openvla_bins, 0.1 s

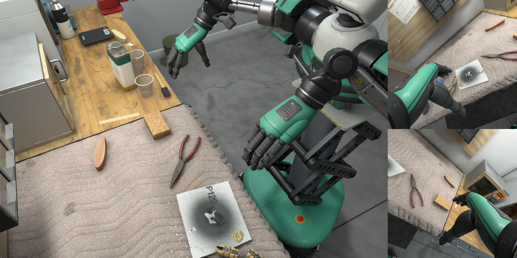R -10 -190 918, 6 68 73, -90 35 -25, 96, tips 15 -12 123, 21 106 124, 4 106 125, -13 107 122, -28 104 102. L 168 41 640, 5 68 73, 90 -35 26, 96, tips 15 12 123, 21 -106 124, 4 -106 125, -13 -107 122, -28 -104 102. Camera 754, -5 -68 -73

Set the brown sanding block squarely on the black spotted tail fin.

117 137 130 128 128 128 255 128 128 128 128 128 128 128 128 128 128 128 128 128 128 128 137 131 125 128 128 128 255 128 128 128 128 128 128 128 128 128 128 128 128 128 128 128
